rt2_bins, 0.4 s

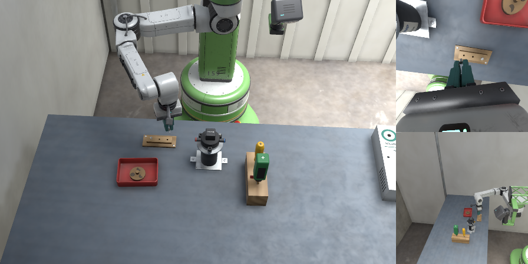R 697 -190 973, 0 0 -100, 33 -94 0, 8. Base. Camera 1807 -57 2344, -62 -1 -78, -4 100 2

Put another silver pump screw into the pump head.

0 143 163 159 129 129 187 255 128 128 128
